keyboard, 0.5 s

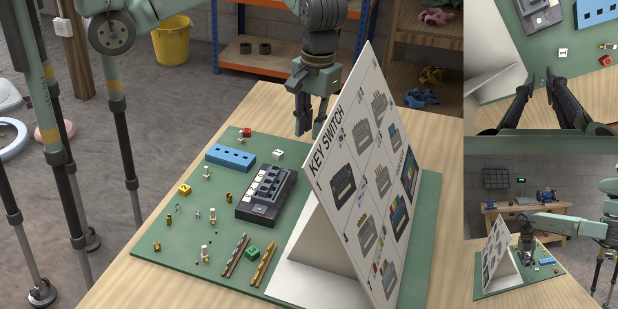R 158 553 849, 0 100 -1, -72 0 69, 21. Base. Camera 642, 0 59 81, 100 1 0

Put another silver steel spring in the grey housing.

> d22 f36 w30 q17
